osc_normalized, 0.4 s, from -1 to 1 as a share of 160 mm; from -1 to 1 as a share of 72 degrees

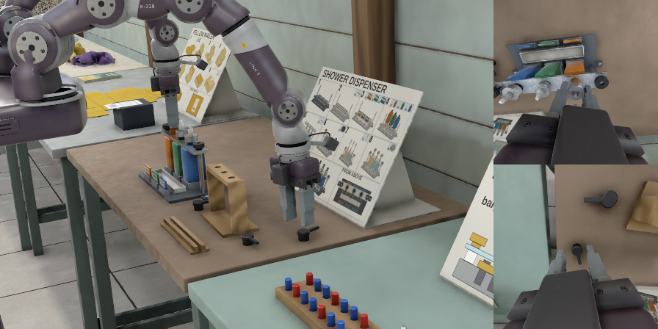R 479 -418 54, 3 0 -100, -28 96 -1, 42. L 413 162 154, 0 0 -100, 28 96 0, 30. Base. Camera -170 -1814 615, 35 89 -28, 92 -38 -7

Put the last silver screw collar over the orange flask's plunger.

[0.000, 0.000, 0.000, 0.000, 0.000, 0.000, 0.11, 0.000, 0.002, -0.013, 0.000, 0.000, 0.000, 0.99, 0.000, 0.000, 0.000]
